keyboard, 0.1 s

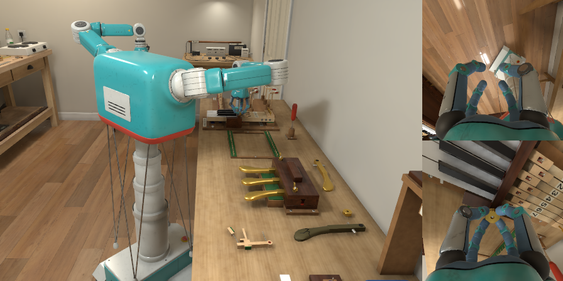R 148 516 1503, 0 100 0, 94 0 -34, 20, tips 0 -17 122, 16 0 123, 0 16 123, -17 0 123. L -380 391 1830, 1 100 1, 87 -1 50, 36, tips 0 25 123, 25 0 123, 0 -24 123, -25 0 123. Base. Camera 1460, 1 41 91, 100 -2 0

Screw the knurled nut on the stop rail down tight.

R> e12 x15
